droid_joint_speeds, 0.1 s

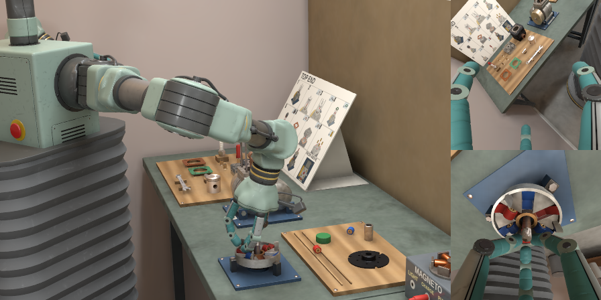R joints 81 116 -107 119 -108 86 -19, 132 -504 63, -12 27 -96, -98 11 15, 12, tips 0 -14 146, 13 8 146, -11 6 145. L joints 41 54 -4 131 -113 110 -131, 397 212 308, 30 -69 -66, -92 -40 0, 142, tips 0 82 147, 71 -41 147, -71 -41 147. Torso joints 370. Base. Camera -1007 -1310 669, 77 57 -28, 59 -81 -4

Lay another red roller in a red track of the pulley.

[-0.01, 0.02, -0.01, 0.00, 0.00, -0.01, -0.02, 0.94, 0.000, 0.000, 0.000, 0.000, 0.000, 0.000, 0.000, 0.000, 0.000, 0.00, 0.00, 0.00, 0.00, 0.00, 0.00, 0.00, 0.00, 0.000, 0.000, 0.000, 0.000, 0.000, 0.000, 0.000, 0.000, 0.000, 0.000, 0.000, 0.000, 0.00]
